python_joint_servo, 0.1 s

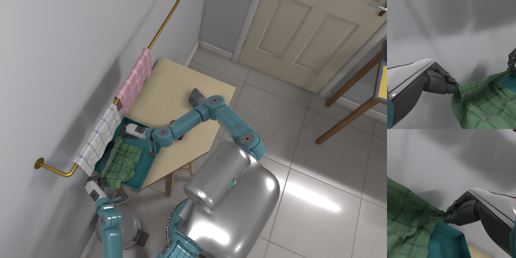R joints 65 33 -78 111 -5 -61 87, 587 -42 907, 50 27 -82, 84 8 54, 0, tips 14 40 125, 22 50 125, 5 52 125. L joints 26 51 -31 125 -164 42 -106, 540 181 922, 42 -52 -74, -90 -14 -41, 0, tips 12 -41 126, 22 -48 125, 4 -49 126. Torso joints 258. Base. Camera 122 270 2213, 16 -38 -91, -82 -57 10
right.servo_j([1.142, 0.570, -1.366, 1.933, -0.089, -1.065, 1.513])
right.gripper.move(0.000)
right.move_thumb(0.014, 0.040, 0.125)
right.move_index(0.022, 0.050, 0.125)
right.move_middle(0.005, 0.052, 0.125)
left.servo_j([0.457, 0.890, -0.547, 2.175, -2.871, 0.734, -1.844])
left.gripper.move(0.000)
left.move_thumb(0.012, -0.041, 0.126)
left.move_index(0.022, -0.048, 0.125)
left.move_middle(0.004, -0.049, 0.126)
torso.move(0.258)
base.move(0.000, 0.000, 0.000)

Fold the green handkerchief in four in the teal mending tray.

right.servo_j([1.130, 0.585, -1.376, 1.978, -0.093, -1.102, 1.508])
right.move_thumb(0.016, 0.054, 0.121)
right.move_index(0.020, 0.041, 0.123)
right.move_middle(0.005, 0.047, 0.123)
left.servo_j([0.407, 0.874, -0.505, 2.216, -2.863, 0.762, -1.878])
left.move_thumb(0.017, -0.058, 0.120)
left.move_index(0.020, -0.041, 0.122)
left.move_middle(0.005, -0.043, 0.123)
